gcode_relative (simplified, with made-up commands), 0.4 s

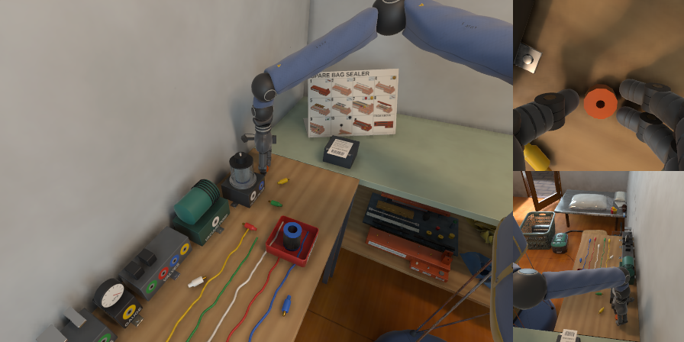R 893 -177 22, 0 0 -100, 48 -87 0, 39, tips 0 -31 176, 15 30 178, -15 30 178. Camera 399 528 725, 46 -61 -64, -82 -57 -5

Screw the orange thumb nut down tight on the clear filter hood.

G91 G1 X0.2 Y-0.1 Z-1.7 A0.0 B0.0 C0.0 S7.0
M100 (thumb) 0.0 18.8 -6.1
M100 (index) 0.0 -14.9 -3.4
M100 (middle) 0.0 -14.7 -3.5
